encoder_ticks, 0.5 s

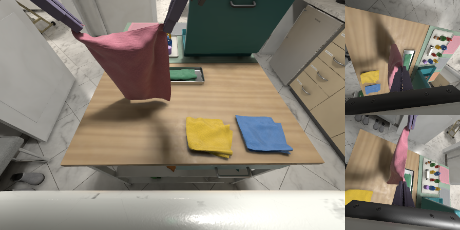R joints 114 23 -86 85 -78 75 -29, 544 11 1161, 36 38 -85, 92 0 39, 2. L joints 139 55 -120 88 -55 72 134, 544 264 1164, 37 -37 -86, 91 31 26, 3. Torso joints 351. Base. Head 0 55. Camera 142 0 1309, 57 0 -82, 0 -100 0
3350,2308,1067,3016,1158,2898,1720,2,3627,2670,678,3053,1418,2866,3571,3,351,0,0,2048,2047,2675

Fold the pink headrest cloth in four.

3353,2305,1066,3015,1153,2899,1720,5,3625,2676,677,3057,1417,2862,3576,6,351,0,0,2048,2047,2675
